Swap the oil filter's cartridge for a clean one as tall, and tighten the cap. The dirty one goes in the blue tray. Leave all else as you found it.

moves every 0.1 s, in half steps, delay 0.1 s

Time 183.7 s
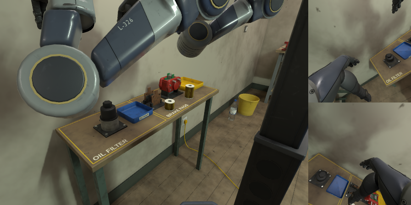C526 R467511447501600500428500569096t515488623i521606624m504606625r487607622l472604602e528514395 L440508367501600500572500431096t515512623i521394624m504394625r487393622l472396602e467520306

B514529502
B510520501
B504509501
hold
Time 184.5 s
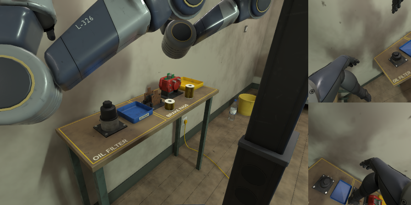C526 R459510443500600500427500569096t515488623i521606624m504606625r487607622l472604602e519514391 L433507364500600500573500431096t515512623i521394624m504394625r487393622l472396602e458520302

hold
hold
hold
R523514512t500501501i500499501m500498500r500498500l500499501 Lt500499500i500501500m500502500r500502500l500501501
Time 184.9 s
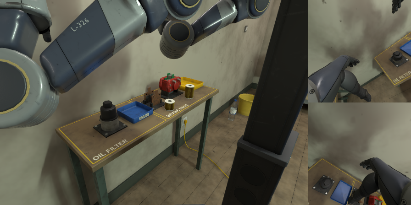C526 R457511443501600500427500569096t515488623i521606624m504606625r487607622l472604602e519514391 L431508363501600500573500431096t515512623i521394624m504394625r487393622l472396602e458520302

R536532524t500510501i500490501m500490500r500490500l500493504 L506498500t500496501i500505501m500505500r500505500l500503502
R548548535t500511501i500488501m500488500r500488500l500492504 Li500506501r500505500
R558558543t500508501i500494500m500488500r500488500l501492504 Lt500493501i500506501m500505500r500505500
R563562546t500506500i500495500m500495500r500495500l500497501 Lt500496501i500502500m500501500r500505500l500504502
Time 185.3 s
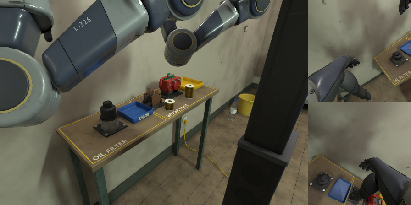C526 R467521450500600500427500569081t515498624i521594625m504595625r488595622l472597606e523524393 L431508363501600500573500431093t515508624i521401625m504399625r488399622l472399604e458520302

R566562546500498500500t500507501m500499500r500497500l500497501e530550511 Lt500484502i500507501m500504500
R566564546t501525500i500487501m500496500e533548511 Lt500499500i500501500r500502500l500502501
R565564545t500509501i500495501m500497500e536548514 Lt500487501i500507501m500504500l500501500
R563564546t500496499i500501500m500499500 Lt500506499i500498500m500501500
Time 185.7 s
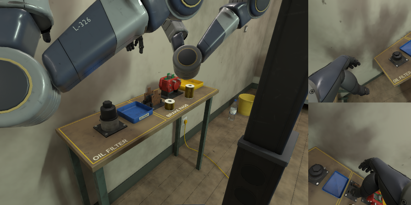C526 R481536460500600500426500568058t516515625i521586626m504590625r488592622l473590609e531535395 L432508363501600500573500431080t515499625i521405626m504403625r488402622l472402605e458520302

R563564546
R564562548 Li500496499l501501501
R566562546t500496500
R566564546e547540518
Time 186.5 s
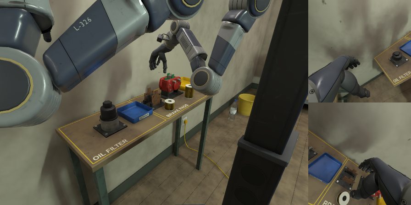C526 R508564481500600500426500567074t515502625i521591626m504591625r488592622l473590609e552553405 L432508363501600500573500431086t515504625i521403625m504403625r488402622l473403606e458520302

R535534525e529516509
R520516512
R507504502
hold
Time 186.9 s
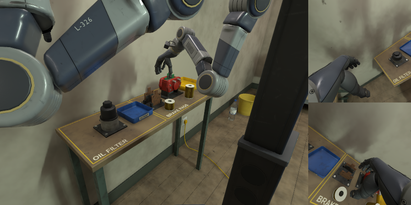C526 R513569484500600500426500567074t515502625i521591626m504591625r488592622l473590609e556555406 L432508363501600500573500431086t515504625i521403625m504403625r488402622l473403606e458520302

hold
hold
hold
L506498500
R504498499 L508496501
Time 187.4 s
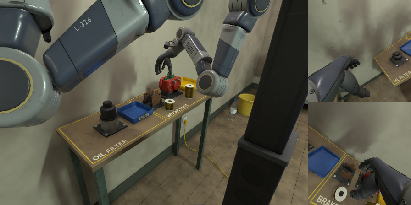C526 R513569484500600500426500567074t515502625i521591626m504591625r488592622l473590609e556555406 L432508363501600500573500431086t515504625i521403625m504403625r488402622l473403606e458520302

hold
R504500499
hold
hold
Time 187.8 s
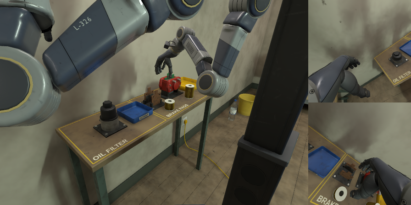C526 R513569484500600500426500567074t515502625i521591626m504591625r488592622l473590609e556556406 L432508363500600500573500431086t515504625i521403625m504403625r488402622l473403606e458520302

hold
L503502500500500497500
L503510497499500496500
L505520493499500493500
L504528489500498487500
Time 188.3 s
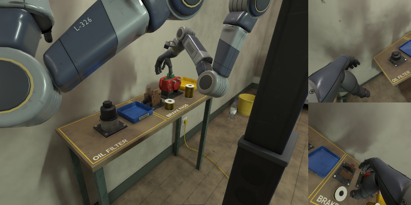C526 R513569484500600500426500567074t515502625i521591626m504591625r488592622l473590609e556556406 L432509363502600500573498431086t515504625i521403625m504403625r488402622l473403606e458521302

L507538486498498483500
L508548485499500480500
L511558485500500476500e536530490
L517566486501500473500e542532488
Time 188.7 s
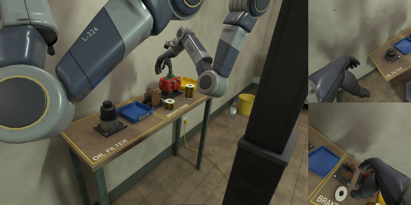C526 R513569484500600500426500567074t515502625i521591626m504591625r488592622l473590609e556556406 L433520360518598499572487432086t515504625i521403625m504403625r488402622l473403606e466528300

L524572485502500469500e547538494
L531578487505500466500e554542499
L536584490508500464500e558544503
L544586496510502462500e562546508
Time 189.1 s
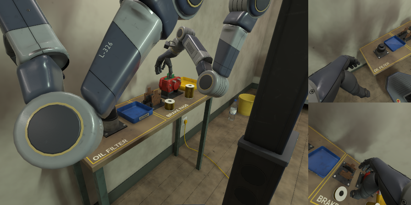C526 R513569484500600500426500567074t515502625i521591626m504591625r488592622l473590609e557556406 L440537357542591502567471431086t515504625i521403625m504403625r488402622l473403606e478537300

L553586507514504461500e563546515
L561586516519504460500e566546522
L569582528521504461500e569546531
L573576543524506461500e568544542
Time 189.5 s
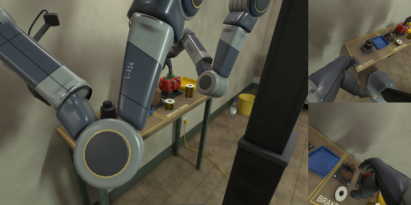C526 R513569484500600500426500567074t515502625i521591626m504591625r488592622l473590609e556556406 L453556359568573511554461425086t515504625i521403625m504403625r488402622l473403606e493548305

L577566556528508462500e564540550
L578556570534510466500e562538560
L577542584538510470500e559536568
L573528595540510473500e549530576
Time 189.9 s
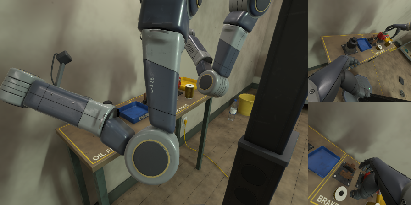C526 R513569484500600500426500567074t515502625i521591626m504591625r488592622l473590609e556556406 L470569373586546520538468413086t515504625i521403625m504403625r488402622l473403606e507557318

L568516605543514479500e540524584
L561504608543516489500e529520586
R503500500 L553496605541518499500e518514585
L545492599541522507500
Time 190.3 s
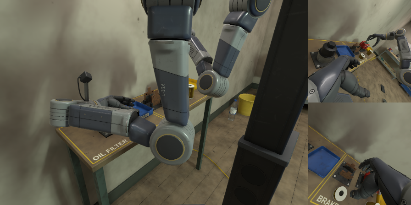C526 R513569484500600500426500567074t515502625i521591626m504591625r488592622l473590609e556556406 L485571397594527522524494403086t515504625i521403625m504403625r488402622l473403606e514561337

L537492592538524517500e495502578
L531492582538524526500e488498569
L520492572536524533500e480496562
L513494568534524537500e473494557
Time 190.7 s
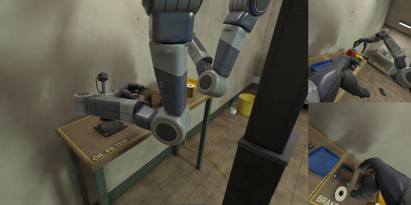C526 R513569484500600500426500567074t515502625i521591626m504591625r488592622l473590609e557556406 L492570417593535513504526403086t515504625i521403625m504403625r488402622l473403606e512561353

L501494560533524538500e465492554
L493494553531526542500e458490549
L485496547529524543500e453488543
L476496539526524543500e450484537
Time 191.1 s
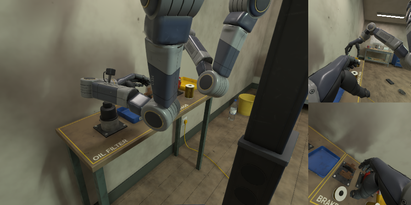C526 R513569484500600500426500567074t515502625i521591626m504591625r488592622l473590609e557556406 L492570429582556507478543413086t515504625i521403625m504403625r488402622l473403606e505560362

L466498531522524544500e446482533
L457500524519524544500e444480527
L452502518518522543500e444480521
L448502510514522541500e446478514
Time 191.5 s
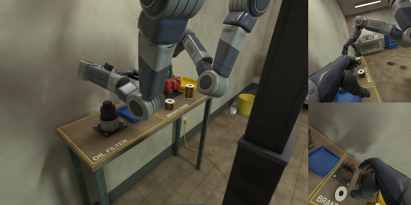C526 R513569484500600500426500567074t515502625i521591626m504591625r488592622l473590609e557556406 L481571437557582506444544430086t515504625i521403625m504403625r488402622l473403606e491555371

L444504503510522539500e445478510
L442504497508520538500e448478507
L441504493506520534500e452478502
L443504488502518533500e455478499
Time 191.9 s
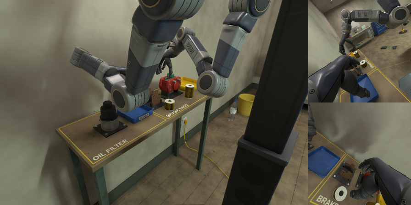C526 R513569484500600500426500567074t515502625i521591626m504591625r488592622l473590609e557556406 L467573437532595505422529444086t515504625i521403625m504403625r488402622l473403606e479550372

L446504486501516528500e459480498
L450502485500514524500e463480497
L456502482498512523500e468482496
L462500483497512518500e472484495
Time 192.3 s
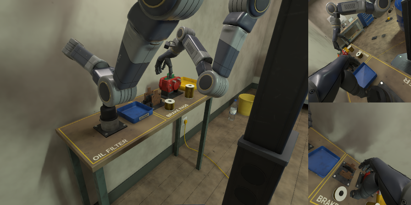C526 R513569484500600500426500567074t515502625i521591626m504591625r488592622l473590609e557556406 L454574434512599502412512455086t515504625i521403625m504403625r488402622l473403606e472546371

L467500483497510515500e476486497
L474500488499506511500e482488497
L484500490498504507500
L492498494498502504500
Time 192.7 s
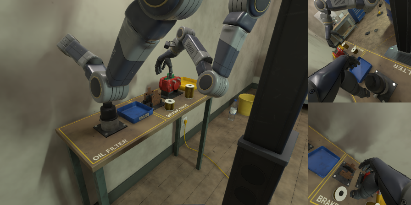C526 R513569484500600500426500567074t515502625i521591626m504591625r488592622l473590609e557556406 L447574431502600501408502460086t515504625i521403625m504403625r488402622l473403606e468544370

hold
hold
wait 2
L502500499
L500500497
